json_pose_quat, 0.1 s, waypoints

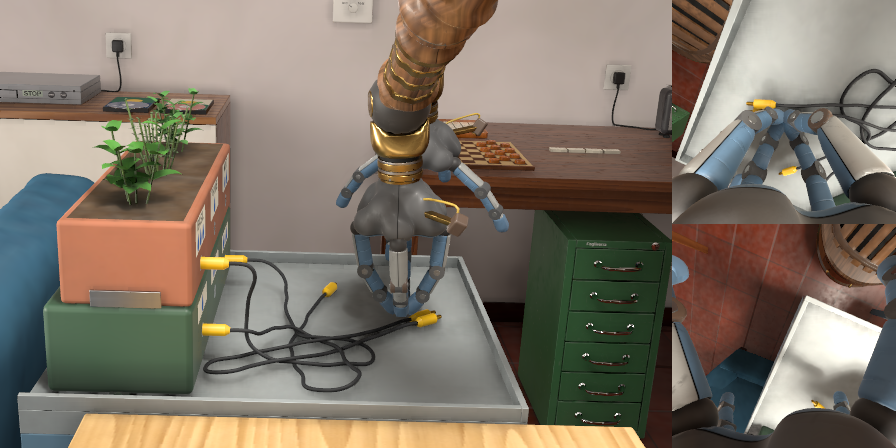R 546 -124 81, -6 -22 -97, 25 94 -23, 195, tips 0 -136 159, 137 0 162, 1 137 162, -139 0 162. L 555 141 40, -6 -7 -100, -2 100 -7, 2, tips 0 11 179, 11 -1 180, 0 -11 180, -12 0 180. Camera 495 1308 510, 13 -95 -30, -99 -14 3
{"right": {"position": [0.546, -0.124, 0.081], "rotation": [0.016, -0.130, -0.985, 0.113], "gripper": 0.195, "thumb": [0.000, -0.136, 0.159], "index": [0.137, 0.000, 0.162], "middle": [0.001, 0.137, 0.162], "ring": [-0.139, 0.000, 0.162]}, "left": {"position": [0.555, 0.141, 0.040], "rotation": [0.031, 0.007, -0.999, 0.033], "gripper": 0.002, "thumb": [0.000, 0.011, 0.179], "index": [0.011, -0.001, 0.180], "middle": [0.000, -0.011, 0.180], "ring": [-0.012, 0.000, 0.180]}}

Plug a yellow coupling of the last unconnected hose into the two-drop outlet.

{"right": {"position": [0.547, -0.125, 0.081], "index": [0.138, 0.000, 0.161], "middle": [0.001, 0.138, 0.162]}, "left": {"position": [0.557, 0.141, 0.035], "rotation": [0.029, 0.011, -0.999, 0.033], "gripper": 0.000, "thumb": [0.000, 0.006, 0.177], "index": [0.004, -0.001, 0.176], "middle": [-0.001, -0.004, 0.176], "ring": [-0.005, 0.001, 0.176]}}
